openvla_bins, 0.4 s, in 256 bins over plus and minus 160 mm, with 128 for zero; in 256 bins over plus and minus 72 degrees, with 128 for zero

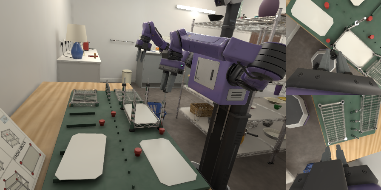R -24 -235 1148, -29 92 25, -91 -19 -36, 20. L 99 -29 741, -24 96 16, -72 -28 64, 22. Base. Camera 407, 10 -94 -32

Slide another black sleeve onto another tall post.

128 128 128 128 128 128 54 128 131 129 128 128 128 0 128 128 128
